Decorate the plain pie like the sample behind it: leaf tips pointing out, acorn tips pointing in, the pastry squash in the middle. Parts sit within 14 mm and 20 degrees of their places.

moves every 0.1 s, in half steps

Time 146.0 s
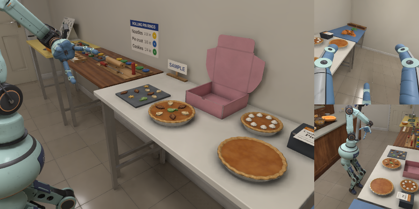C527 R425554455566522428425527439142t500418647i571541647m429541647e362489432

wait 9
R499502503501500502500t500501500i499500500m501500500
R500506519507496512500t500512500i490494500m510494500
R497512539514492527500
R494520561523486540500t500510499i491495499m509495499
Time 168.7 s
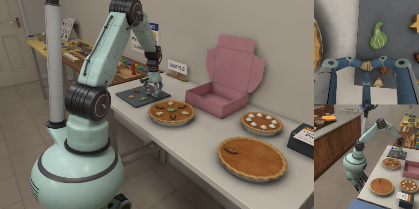C527 R495633546500600500474500596024t500479632i517510632m482510632e471513482

R512464481500504500500
R532460456500506500500
R553464429500510500500
R568476411498512501500
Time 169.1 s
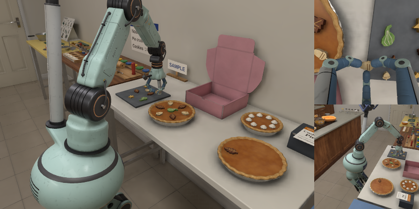C527 R502625538500600501478499598024t500479632i517509632m483510632e471507474

R574488401498514501500
R576496397499516498500
R576500397499518498500
R577502399497518499500
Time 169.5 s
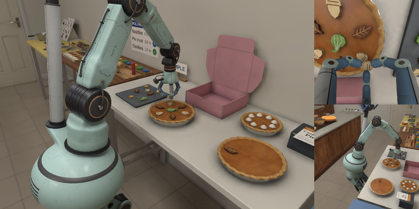C527 R518623516500600501490499599024t500479632i517509632m483510632e475503463

R577500399497518499500
R576500397497518499500
R576500397499520498500
R577500399499520498500
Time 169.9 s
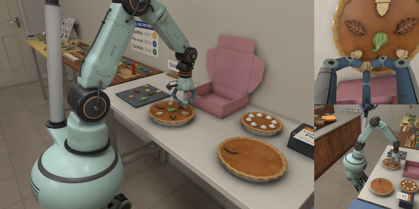C527 R535623494500600500504500600024t500479632i517509632m483510632e480502455

R577500399497520499500
R579500398498520501500
R577500399498520501500
R577500399499520498500
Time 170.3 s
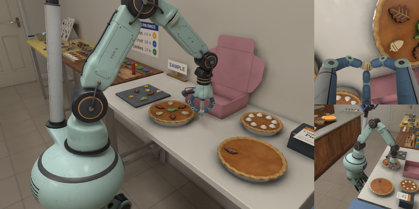C527 R550623474499600500517500599024t500479632i517509632m483510632e487504449

R576500400499518498500
R577500399499516498500
R577500399497516499500
R577502399497514499500
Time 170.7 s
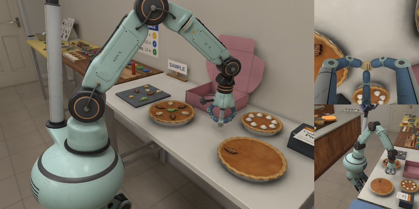C527 R566623452499600501530500595024t500479632i517509632m483510632e497509442

R573506403499512498500
R564516416499510498500
R550524436499508498500
R530532464
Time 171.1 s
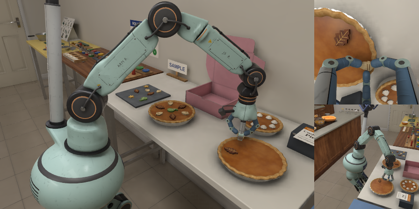C527 R582626431499600501539500592024t500479632i517509632m483510632e507517434

R512532486499502498500i497499499m502499499
R503522498t500501500i499500500m501499500
Rt500499500i501501500m499501500
R498500501t500496500i503502500m497502500
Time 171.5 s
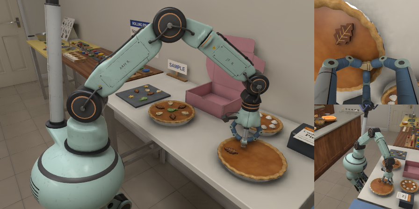C527 R584631429500600500540500592024t500479632i517510632m482510632e510520433

Rt500495500i504502500m496502500
Ri504502500m496502500
hold
Ri502501500m499501500
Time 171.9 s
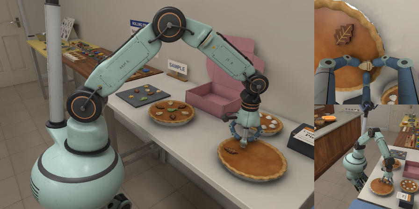C527 R584631429500600500540500592033t500475632i521512632m479512632e510520434

hold
hold
hold
R496482505
R489462513t500497500i502502500m497502500
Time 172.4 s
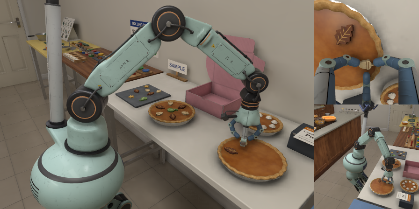C527 R583628430500600500540500592035t500474632i522512632m478512632e509519434

R470454543
R449460572
R436468591
R429476600
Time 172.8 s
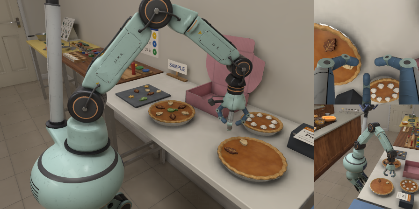C527 R572620446500600500540500592041t500472632i524514632m475514632e499510439

R426482604501498502500
R425488605
R426494606501498502500
R426500606
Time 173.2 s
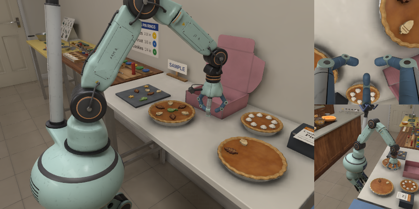C527 R558618466500600499538500592041t500471632i524514632m475514632e488504447

R426504604
R426506604503498501500
R426508604
R425510602501498502500
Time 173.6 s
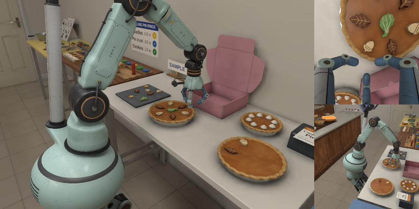C527 R540619491500600499537500593041t500471632i524514632m475514632e481502453

R426512606501498502500
R428512605
R431512608503498501500
R432510610
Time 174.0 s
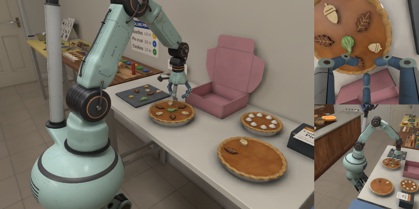C527 R524622514500600499536501593041t500471632i524514632m475514632e477503462

R436508612
R442508613501498502500
R446506618
R452504619503498501500
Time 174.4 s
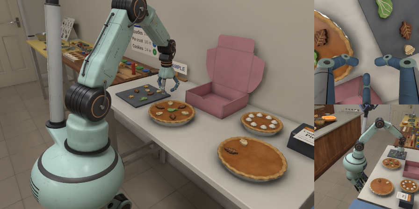C527 R511623539500600499535501594041t500471632i524514632m475514632e475509474

R457504616
R460510614
R467522598
R476532577
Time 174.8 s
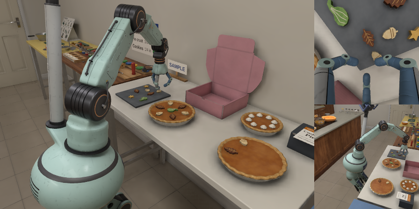C527 R503627562500600499535501594041t500471632i524514632m475514632e474520489

R486536548
R494534522
R500520507
R500506500
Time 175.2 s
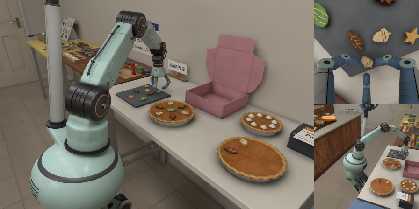C527 R502632566500600500535500594041t500471632i524514632m475514632e474527494

hold
R500500500
R500502500500498500500
R500504500
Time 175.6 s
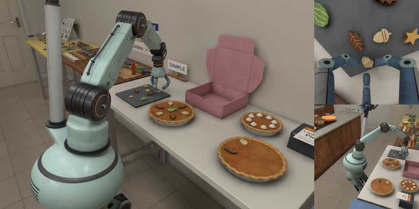C527 R501633566500600500534500594041t500471632i524514632m475514632e474526494

R497508499500496500500
R498510501
R500512500
R500512500
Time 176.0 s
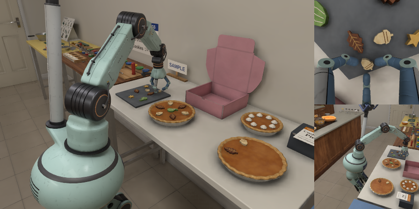C527 R501635566500600500533500595041t500471632i524514632m475514632e474527495

R500512500
R500510500
R500508500
R500508500
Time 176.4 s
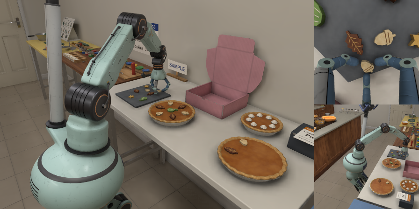C527 R501637566500600500533500595041t500471632i524514632m475514632e474528495

R500508500
R500508500
R500500500t500500501
Rm500500501
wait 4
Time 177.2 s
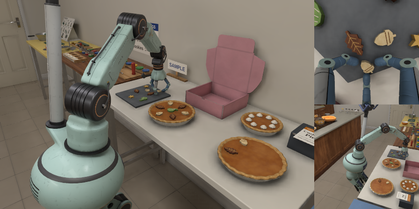C527 R501637566500600500533500595041t500472633i524514632m475514633e474528496

Rt500510500i492495500m508495500
R500502500t500512500i490494500m511494500
Rt500508500i493495500m508496500
Rt500498499i499499498m502499498
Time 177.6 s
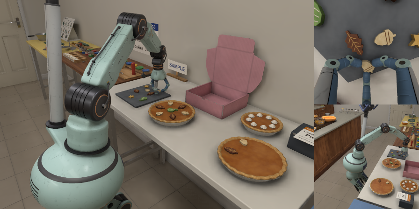C527 R501637566500600500533500595026t500480633i519511633m481511634e474528496

Rt500499498i498499497m503499497
hold
Rm502499498
hold
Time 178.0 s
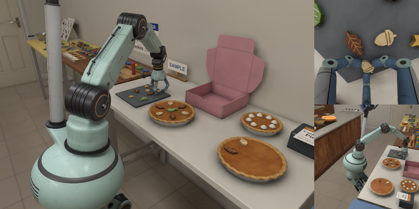C527 R501637566500600500533500595027t500479631i519510632m481510632e474528496

R500502500
hold
Rm501500500
hold
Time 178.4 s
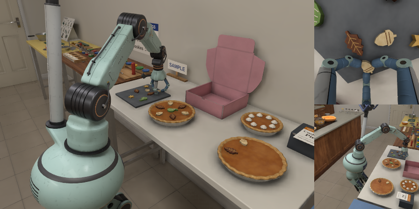C527 R501637566500600500533500595027t500479631i519511631m481510631e474529496

hold
Rt500502500i497498499m503499499
hold
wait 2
R500498500
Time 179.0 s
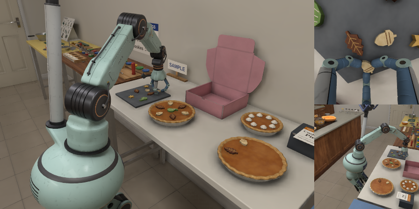C527 R501637566500600500533500595026t500479631i518510631m482510632e474529496

R500494500
R500484500m503498499
R500478500
R500484500
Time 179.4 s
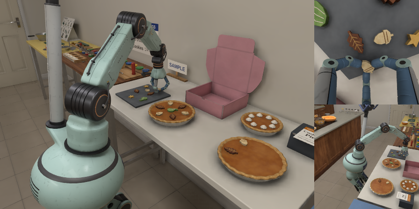C527 R501634566500600500533500595025t500479632i518510632m482510632e474527495

R500494500
hold
Ri498499499m502499499
R500496500t500501500i499500500m501500500
R503480494500502500500
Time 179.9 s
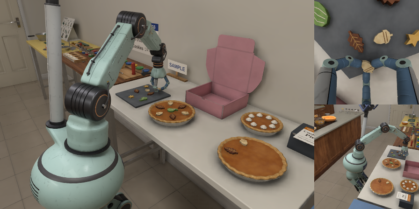C527 R501634566500600500533500595026t500479632i518510632m482510632e474527494

R509462481500504500500
R522452450500508500500
R537452420500512500500
R549464399500516500500i498499499
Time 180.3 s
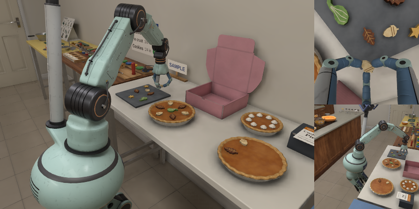C527 R506624557500600500538500593026t500479632i518510632m481510632e474518486

R554478387498520501500t500501499m502499499
R557490385498522501500t500502499i497498499m504498499
R560494386498522501500i496498498m504498498
R563496386500524500500
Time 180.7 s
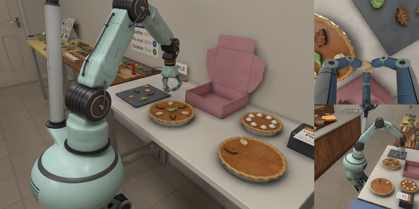C527 R518621532500600501552500586025t500480632i518510632m482510632e477508471

R563500386499526498500t500502499
R565502385497526499500
R565502390498526501500
R568504390498528501500
